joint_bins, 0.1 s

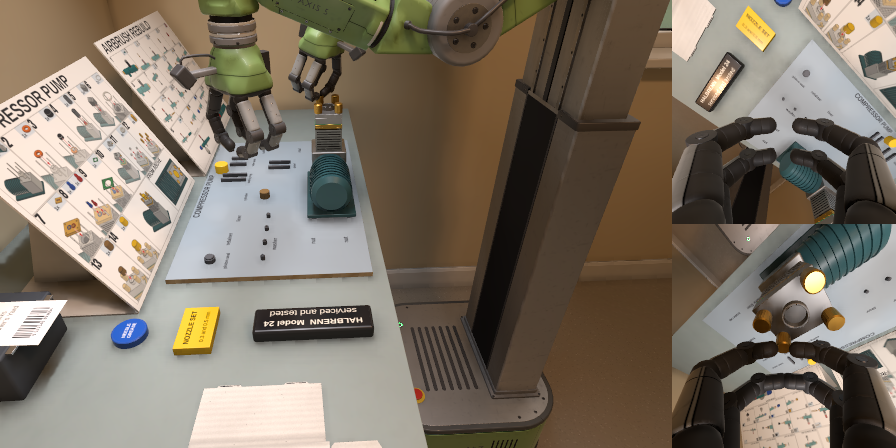R joints -33 -33 58 88 115 135 102, 395 -69 998, 23 -16 -96, 57 82 0, 10, tips 19 -13 131, 18 13 130, -18 5 129, -18 -5 129. L joints 6 -11 57 66 120 148 -116, 490 239 1012, 0 0 -100, 65 -76 0, 15, tips 19 15 131, 18 -16 131, -18 -15 130, -18 15 130. Torso joints 846. Base. Camera 389 846 1278, -4 -83 -55, -100 5 0

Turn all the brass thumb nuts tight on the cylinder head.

127 131 129 124 120 137 139 0 128 128 128 128 128 128 128 128 128 128 128 128 128 128 128 128 128 128 128 30 128 128 128 128 128 128 128 128 128 128 128 128 128 128 128 128
